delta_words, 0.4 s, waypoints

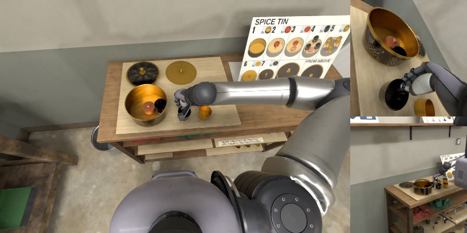R 26 524 304, 3 100 -5, -57 6 82, 0, tips 13 33 104, 20 44 105, 6 42 105, -8 34 53. Base. Head -5 64. Camera 593, 0 90 44, 100 0 0

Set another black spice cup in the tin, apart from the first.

R left 47 up 73 near 2 cw 3t501515494i498494497m499492496r500500497 B500500500 E500500
